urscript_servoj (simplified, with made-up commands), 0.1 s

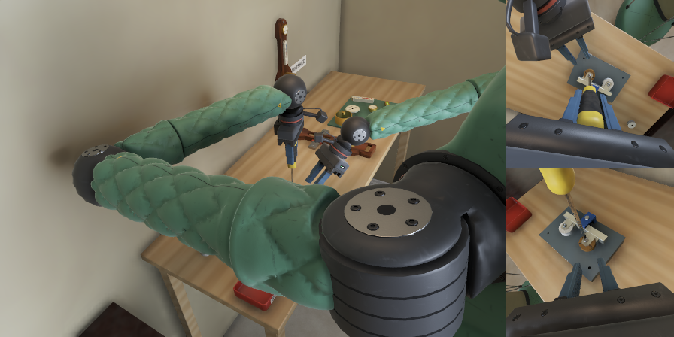R joints 53 58 -82 118 -106 38 -19, 637 -136 72, 19 64 -74, 96 -28 0, 30. L joints 79 23 -91 109 -102 88 -57, 654 -72 198, 1 0 -100, -60 80 0, 29. Torso joints 825. Camera -56 457 848, 69 -38 -61, -55 -83 -10
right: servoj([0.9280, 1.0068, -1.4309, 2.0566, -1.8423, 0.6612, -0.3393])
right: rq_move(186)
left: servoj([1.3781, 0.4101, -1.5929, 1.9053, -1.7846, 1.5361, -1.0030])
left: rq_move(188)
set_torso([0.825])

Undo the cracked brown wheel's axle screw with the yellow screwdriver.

left: servoj([1.4031, 0.4081, -1.6198, 1.9030, -1.7660, 1.5154, -1.4597])
left: rq_move(255)
